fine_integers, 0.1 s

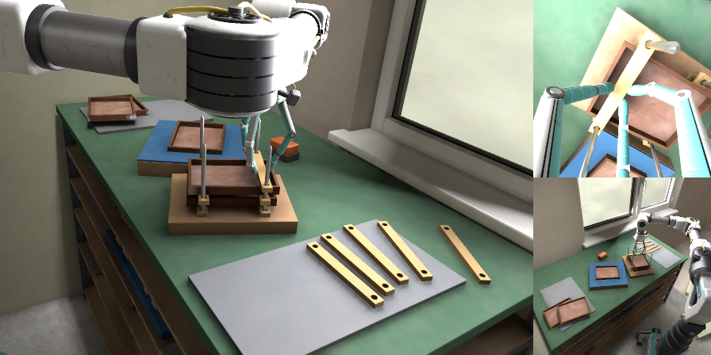R 428 -497 898, 0 0 -100, -52 85 0, 20, tips 0 -19 199, 11 9 198, -11 9 198. Base. Camera -362 -807 1290, 84 31 -44, 38 -92 8
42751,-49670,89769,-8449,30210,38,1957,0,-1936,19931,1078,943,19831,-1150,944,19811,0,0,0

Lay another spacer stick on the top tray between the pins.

42769,-49631,89727,-8451,30210,44,507,0,-1686,19880,1028,794,19831,-999,844,19761,-9,-5,-1
